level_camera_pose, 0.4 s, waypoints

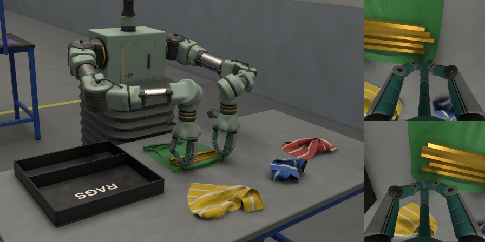R 36 614 1303, 0 100 0, 98 0 21, 6, tips 0 -12 146, 11 5 147, -7 4 147. L 176 616 1394, 0 100 0, 40 0 92, 1, tips 0 9 146, 9 -5 147, -5 -3 148. Base. Camera 655, 1 34 94, 100 -4 0
R509654576500600500598500521006t500500500i500500500m500500500 L544654599500600500540500592001t500500500i500500500m500500500 B500500500

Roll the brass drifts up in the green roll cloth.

R509653576500600500589500546018t500495500i503503500m493504500 L544654599500600500540500592032t500475484i469517473m532519470
